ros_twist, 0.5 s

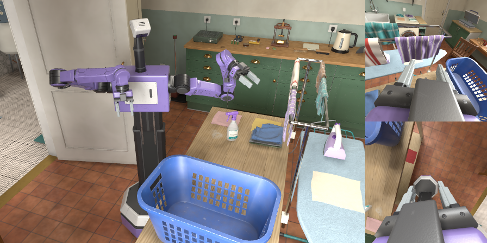R 365 -50 1221, 24 5 -97, 18 -98 0, 60. L 336 608 1384, 65 66 -38, 71 -70 0, 57. Base. Camera 1747 274 2032, -85 -1 -53, -1 100 -1

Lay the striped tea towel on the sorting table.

right_twist: {linear: {x: 0.000, y: 0.000, z: 0.000}, angular: {x: 0.00, y: 0.00, z: 0.00}}
right_gripper: {position: 0.060}
left_twist: {linear: {x: 0.001, y: 0.001, z: 0.000}, angular: {x: 0.00, y: 0.00, z: 0.00}}
left_gripper: {position: 0.057}
cmd_vel: {linear: {x: -0.183, y: 0.000}, angular: {z: 0.006}}
